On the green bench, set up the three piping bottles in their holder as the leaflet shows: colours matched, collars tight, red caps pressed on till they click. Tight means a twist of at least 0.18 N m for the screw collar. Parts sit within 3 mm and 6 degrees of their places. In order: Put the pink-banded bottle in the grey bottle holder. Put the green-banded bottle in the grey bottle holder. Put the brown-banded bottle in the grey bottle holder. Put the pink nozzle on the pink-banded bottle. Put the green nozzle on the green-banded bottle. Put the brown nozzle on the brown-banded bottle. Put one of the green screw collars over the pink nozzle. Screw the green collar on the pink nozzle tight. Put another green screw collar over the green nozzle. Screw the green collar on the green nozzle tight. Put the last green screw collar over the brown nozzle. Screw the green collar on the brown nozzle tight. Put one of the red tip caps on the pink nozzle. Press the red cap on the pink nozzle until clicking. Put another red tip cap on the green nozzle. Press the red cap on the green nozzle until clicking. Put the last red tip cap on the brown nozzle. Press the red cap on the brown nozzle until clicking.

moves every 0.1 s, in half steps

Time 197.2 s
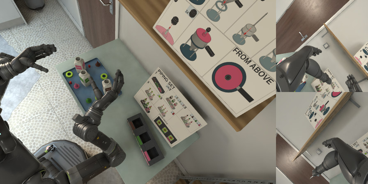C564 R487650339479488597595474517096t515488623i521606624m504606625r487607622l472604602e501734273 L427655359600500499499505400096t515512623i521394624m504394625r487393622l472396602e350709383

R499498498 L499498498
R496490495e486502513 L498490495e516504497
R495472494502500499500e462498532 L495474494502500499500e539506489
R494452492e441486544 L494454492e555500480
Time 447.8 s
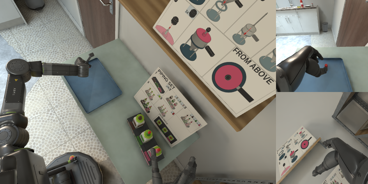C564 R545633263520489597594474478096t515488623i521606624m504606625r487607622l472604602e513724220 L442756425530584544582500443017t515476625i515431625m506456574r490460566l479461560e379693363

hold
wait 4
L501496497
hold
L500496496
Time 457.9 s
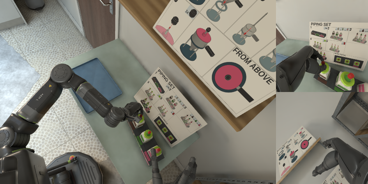C564 R545633263520489597594474478096t515488623i521606624m504606625r487607622l472604602e513724220 L534722323549586484468501405005t515467625i516438625m507455562r490457556l478458551e437679352

L498484496t500507500i500494500m500500502r500501501l500501501
L499472498503500501500t500509500i499492500r500501502l500500503
L500466500504500509500i499495500m500501507r500502506l500501504
L504468500506500519500m500500506r500501504l501502506
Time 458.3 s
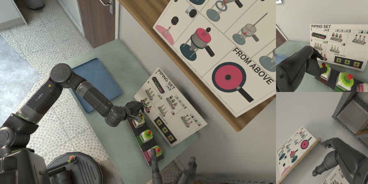C564 R545633263520489597594474478096t515488623i521606624m504606625r487607622l472604602e513724220 L534718323546588486468501405017t515475625i515430625m507456567r490459560l478459554e438677351

L502474490508500527500m499500506r500501506
L499482478509500529500m500500502r500501505l501500502
L495492469509500529500m500500502l501500502
L495500469508500527500m500500502e536478462
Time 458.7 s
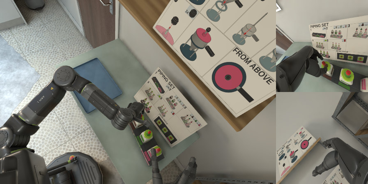C564 R545633263520489597594474478096t515488623i521606624m504606625r487607622l472604602e513724220 L533715320528595490467500406018t515476625i515430625m507456571r490460565l479460559e444672345

L497508479506500517500r500500501
L499512492m500500502
L498518501
L499520503
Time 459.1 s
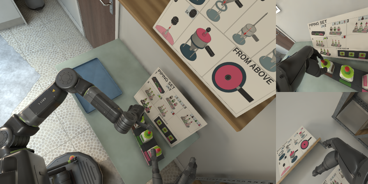C564 R545633263520489597594474478096t515488623i521606624m504606625r487607622l472604602e513724220 L533718318523597492467500406017t515476625i515431625m507456573r490460566l479460559e448671342

L499520503m500501501
L498526501
L501528502
L503528501i499496501
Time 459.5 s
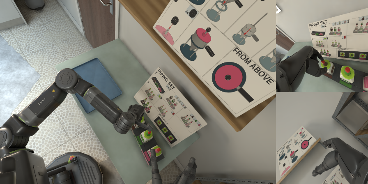C564 R544633263520489597594474478096t515488623i521606624m504606625r487607622l472604602e513724220 L534718319525597493467502405015t515476625i516435624m507457574r490460566l479461559e448672342

L498528501i499495502
L494528501i499493502
L494528496i499492503
L497530493i498491503
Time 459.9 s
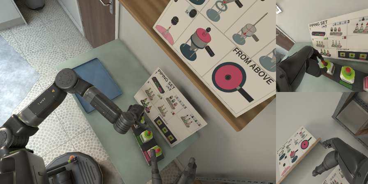C564 R544633263520489597594474478096t515488623i521606624m504606625r487607622l472604602e513725220 L533718319525597494467502405015t515476625i516435624m507457574r490460566l479461559e448672343

Li498491503
L498530496i498491502
Li498491502
hold
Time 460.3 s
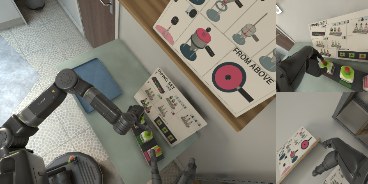C564 R544633262520488597594474478096t515488623i521606624m504606625r487607622l472604602e513724220 L533718318525597494467503406016t515476625i515432625m507457574r490460566l479461559e448672342

hold
Li498491501
hold
Li498491501
Li498491501
L498522501
L496508500i498491501
L496494500i498491501
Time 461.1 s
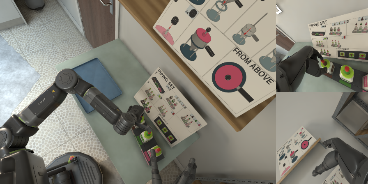C564 R545633263520488597594474478096t515488623i521606624m504606625r487607622l472604602e513724220 L533718318524597494467502406017t515476625i515430625m507457574r490460566l479461559e448672342

L496486502
L499482507
L501486513i501503500
L504494518i501507500e493496503
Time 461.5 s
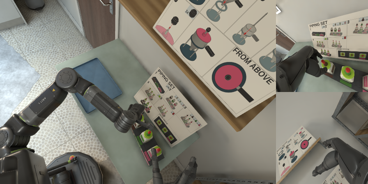C564 R545633263520489597594474478096t515488623i521606624m504606625r487607622l472604602e513724220 L533716319523597492467500406021t515476625i513423626m507457574r490460566l479461559e447671342

L506504524i501507499
L505514522i501505499
L502524514
L501526506
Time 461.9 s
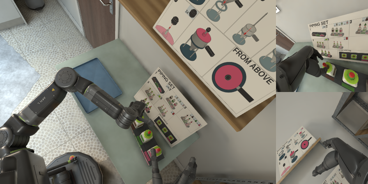C564 R545633263520489597594474478096t515488623i521606624m504606625r487607622l472604602e513724220 L534718323523597492467500406017t515476625i515430625m507457574r490460566l479461559e446672343

L500522500
L499514498
hold
hold
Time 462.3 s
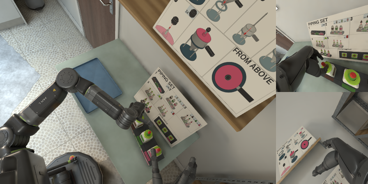C564 R545633263520489597594474478096t515488623i521606624m504606625r487607622l472604602e513724220 L534722323523597492467500406017t515476625i515430625m507457574r490460566l479461559e447674344

hold
Lt500495500i500504500
Lt500494500i500505500
Lt500494500i500505500
Lt500495500i500505500
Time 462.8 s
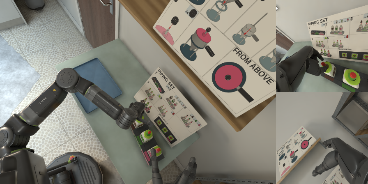C564 R545633263520489597594474478096t515488623i521606624m504606625r487607622l472604602e513724220 L534722323523597492467500406010t515471625i515435625m507457574r490460566l479461559e447674344

Lt500495500i500505500
Lt500494500i500505500
Lt500494500i501505500
Lt500498500i500502500
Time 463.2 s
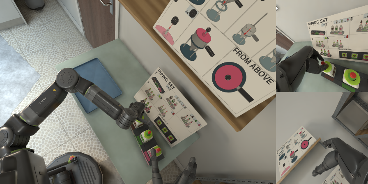C564 R545633263520489597594474478096t515488623i521606624m504606625r487607622l472604602e513724220 L534722323523597492467500406003t515466625i515439626m507457574r490460566l479461559e447674344

Lt500495498i501505498m500500499r500500499
Lt501490496i502509496m500500497r500500497l500500497
hold
L499492498i501509498m500500497r500500497l501500497
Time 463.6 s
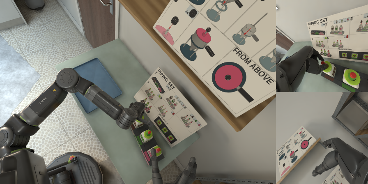C564 R545633263520489597594474478096t515488623i521606624m504606625r487607622l472604602e513724220 L535722323523597492467500406001t515464624i516440625m507457572r490460564l478460557e447674344

L499486498m500500497r500500497l501499498
L497482499m500500497l501499498
L497486499m500500497r500500497l500500498
L497490499m500500497l500500498
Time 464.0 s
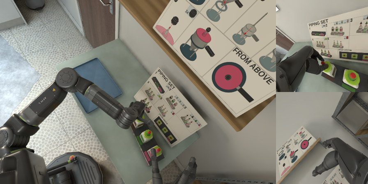C564 R545633263520489597594474478096t515488623i521606624m504606625r487607622l472604602e513724220 L534720323523597492467500406001t515465624i516440626m507457568r490460560l479460554e447673344

Lm500500497r500499497l500500498
hold
Lm500500497r500499498l500499498
hold
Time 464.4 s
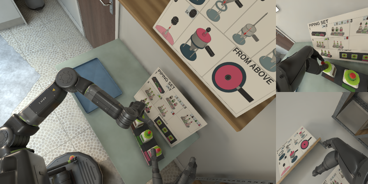C564 R545633263520489597594474478096t515488623i521606624m504606625r487607622l472604602e513724220 L534719323523597492467500406001t515465624i516441626m507456565r490459558l478459552e447673344

L499502498
L499510498m500499499r500499499
L497514499
L497512499
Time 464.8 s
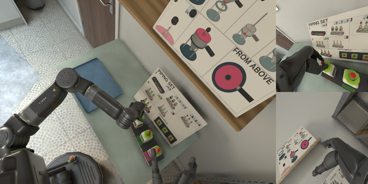C564 R545633263520489597594474478096t515488623i521606624m504606625r487607622l472604602e513724220 L535721323523597492467500406002t515465624i516441626m507456563r490458556l478459551e447674344

Li501509497r499498499
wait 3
Lt501494498i501505498
Lt500499500i500501500
Lt500501500i500499500
L497494499t500501500i500499500
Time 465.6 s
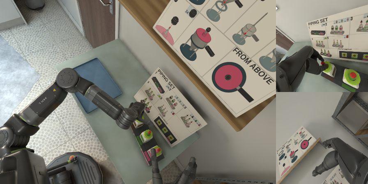C564 R545633263520489597594474478096t515488623i521606624m504606625r487607622l472604602e513724220 L534722323523597492467500406004t515466625i516440626m507455563r489457556l478459551e447674344

L493474499t500502500i500498500
L485452500t500502500i499497500e486474504
L463440495499500494500t500506500i499494500m500500502r500501502l500501502e469468514
L441440485498500490500t500511500i499489500m500503504r501504504l501503503e451470527
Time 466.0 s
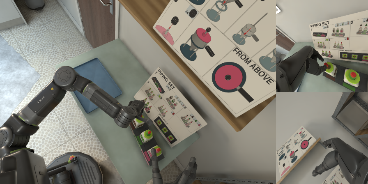C564 R545633263520489597594474478096t515488623i521606624m504606625r487607622l472604602e513724220 L532715323524597492467500406009t515469625i515436626m507455563r490457556l478459551e444670345

L418442478493500485500t500515500i500485500m499501507r500501505l501502505e439478534
L406438472493500484500t500513500m499500504r500501503e431478536
L399438471492500482500m500499506r500499504
L403444469494500483500m500500505r500499503l500500502
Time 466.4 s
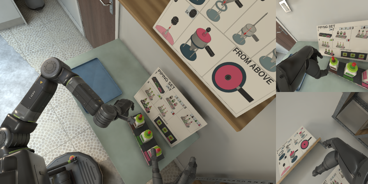C564 R545633263520489597594474478096t515488623i521606624m504606625r487607622l472604602e513724220 L516703318535593488467500406030t515485625i515422626m506457570r490459562l479461556e431666352

L418466473494500487500m500500504r500499503
L441486481496500491500r500500502l500500502
L466496489
Lr500501501l501500502
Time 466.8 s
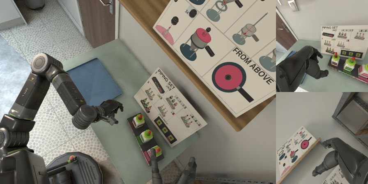C564 R545633263520489597594474478096t515488623i521606624m504606625r487607622l472604602e513724220 L503699315542590486467500405032t515486625i515421626m506457574r490459565l478461558e423666355

Lr500501501
L498498496
hold
L498498496
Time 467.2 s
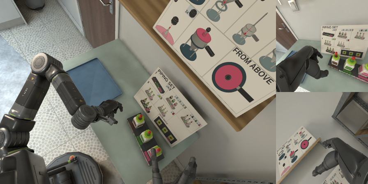C564 R545633263520489597594474478096t515488623i521606624m504606625r487607622l472604602e513724220 L503699315541590486467500406032t515486625i515421626m506457574r490460566l479461560e422666355

hold
hold
hold
hold
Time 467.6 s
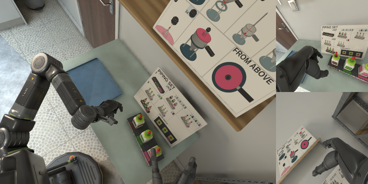C564 R545633263520489597594474478096t515488623i521606624m504606625r487607622l472604602e513724220 L503699314541590486467500406032t515486625i515421626m506457574r490460566l479461560e423666355

done
